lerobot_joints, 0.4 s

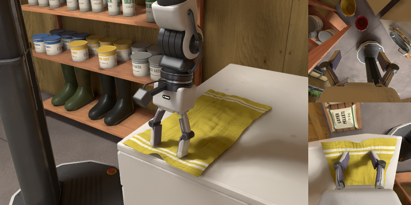R joints 106 58 99 -95 -25 -2, 320 -577 864, -15 -13 -98, -65 76 0, 60. L joints 115 0 95 0 -20 0, 564 247 986, 0 0 -100, 0 -100 0, 96. Torso joints 845. Camera 213 -1147 1252, 12 89 -44, 99 -16 -4
{"right_j1.pos": 106.2, "right_j2.pos": 57.8, "right_j3.pos": 99.5, "right_j4.pos": -95.2, "right_j5.pos": -24.7, "right_j6.pos": -1.9, "right_grip.pos": 63, "left_j1.pos": 115.2, "left_j2.pos": -0.1, "left_j3.pos": 95.0, "left_j4.pos": 0.0, "left_j5.pos": -20.1, "left_j6.pos": 0.1, "left_grip.pos": 100, "t1.pos": 845.0}

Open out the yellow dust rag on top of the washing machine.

{"right_j1.pos": 107.5, "right_j2.pos": 63.5, "right_j3.pos": 100.5, "right_j4.pos": -99.8, "right_j5.pos": -27.3, "right_j6.pos": -0.7, "right_grip.pos": 62, "left_j1.pos": 115.2, "left_j2.pos": -0.2, "left_j3.pos": 94.9, "left_j4.pos": 0.0, "left_j5.pos": -20.2, "left_j6.pos": 0.2, "left_grip.pos": 100, "t1.pos": 844.7}
